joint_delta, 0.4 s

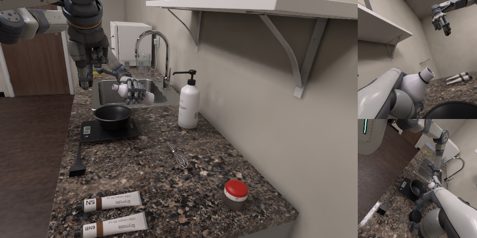R joints 101 -12 -80 34 127 -98 -79, 421 126 1221, 0 0 -100, -68 73 0, 21, tips 16 29 124, 23 64 125, 7 64 125, -10 43 56, -22 42 51. L joints 44 98 -105 76 39 74 54, 313 423 1047, 45 -57 -68, -72 22 -66, 8, tips 18 -38 119, 23 -59 122, 4 -65 122, -12 -69 122, -26 -71 108. Torso joints 705. Camera 814 -226 1378, -36 82 -44, 90 43 7

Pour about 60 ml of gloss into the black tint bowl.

R500501500501500500500484t501517496i499492498m499493498r500500500l500499500 L492478452481579537280492t506464480i497518494m500500500r500500500l500504500
